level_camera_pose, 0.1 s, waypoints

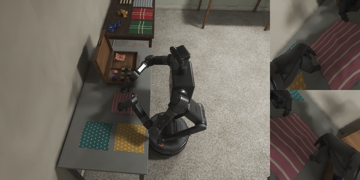R -122 1478 1153, 1 100 -1, -98 1 -17, 23, tips 15 20 124, 15 74 126, 6 43 74, -10 40 66, -21 39 59. L -137 1492 951, 1 100 0, 96 -1 -28, 23, tips 15 -20 125, 15 -73 126, 7 -43 74, -10 -40 66, -21 -39 59. Base. Camera 2336, -1 78 62, 100 2 0
R469870538501600499402501483023t500500500i500500500m500500500r500500500l500500500 L466873488501600500596499472023t500500500i500500500m500500500r500500500l500500500 B500500500

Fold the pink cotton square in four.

R470876538501600499401501486024l500500499 L466877488501600500596499472023
